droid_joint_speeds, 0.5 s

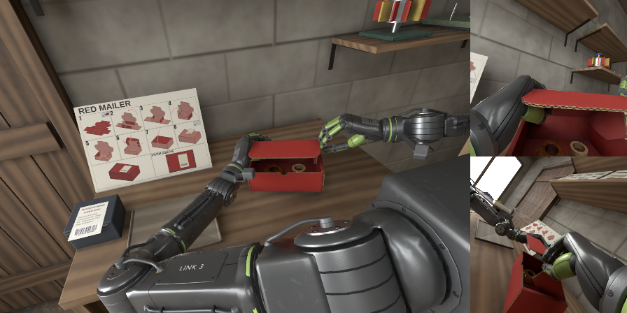R joints 76 56 -82 139 19 -27 64, 391 0 1019, 37 59 -72, 38 61 70, 2, tips 13 36 124, 22 53 124, 4 54 124, -12 54 121, -28 57 109. L joints 45 61 -64 108 61 19 48, 513 119 980, 31 -91 -28, -73 -4 -69, 5, tips 10 -42 121, 21 -59 125, 4 -63 127, -12 -69 122, -28 -55 109. Torso joints 358. Base. Camera -64 351 1379, 80 -17 -57, -26 -96 -8

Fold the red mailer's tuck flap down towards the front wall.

[0.21, 0.22, -0.33, -0.10, 0.21, 0.58, -0.26, 0.92, 0.002, 0.002, 0.000, -0.006, -0.001, 0.000, 0.000, -0.002, 0.003, -0.002, 0.000, 0.001, 0.000, 0.000, 0.000, -0.01, 0.00, 0.01, 0.00, 0.00, 0.00, -0.01, 1.00, 0.000, 0.000, 0.000, 0.000, 0.000, 0.000, 0.000, 0.000, 0.000, 0.000, 0.000, 0.000, 0.000, 0.000, 0.000, 0.000, 0.000, 0.000, 0.000]
